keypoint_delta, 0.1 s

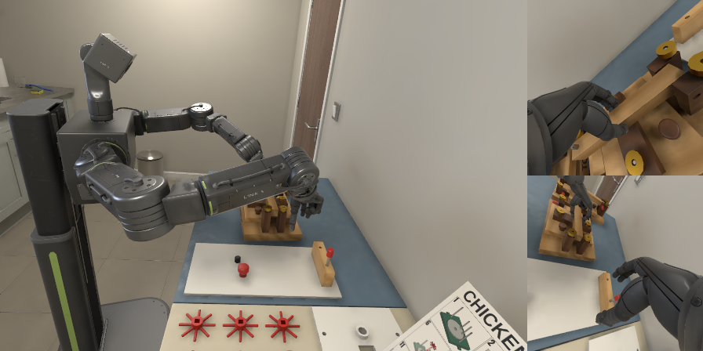R 129 398 637, 0 100 0, 52 0 85, 66, tips 13 0 104, 20 78 105, 5 78 105, -8 33 56, -17 32 50. L 71 510 969, -1 100 0, -99 -1 -14, 23, tips 13 -21 104, 20 -56 105, 6 -56 105, -8 -36 47, -18 -35 43. Base. Camera 1469, 4 41 91, 100 -10 0

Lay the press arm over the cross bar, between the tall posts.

R500500500498500496502500504t500499501i500500500m500500500r500500500l500500500 L500501499515501503485501499t502477492i498513496m499511496r500501500l500500500 B500500500
